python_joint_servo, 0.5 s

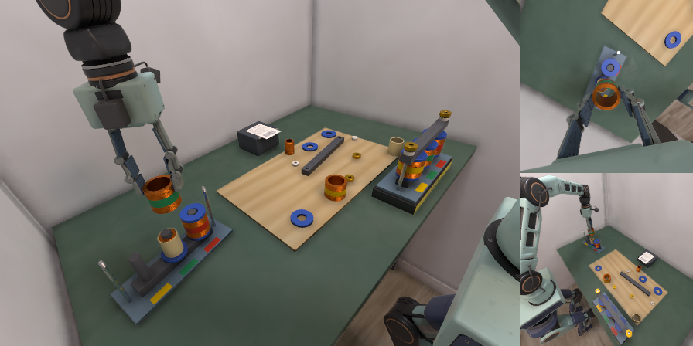R joints -29 38 1 71 -1 71 71, 541 291 1021, 0 -1 -100, -65 -76 1, 57. Torso joints 348. Base. Camera 130 384 1276, 64 -52 -57, -68 -73 -9
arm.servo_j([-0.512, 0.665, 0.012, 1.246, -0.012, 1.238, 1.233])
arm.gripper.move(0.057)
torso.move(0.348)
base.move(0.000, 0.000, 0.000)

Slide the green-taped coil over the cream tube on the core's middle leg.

arm.servo_j([-0.539, 0.750, 0.014, 1.260, -0.011, 1.131, 1.261])
arm.gripper.move(0.051)
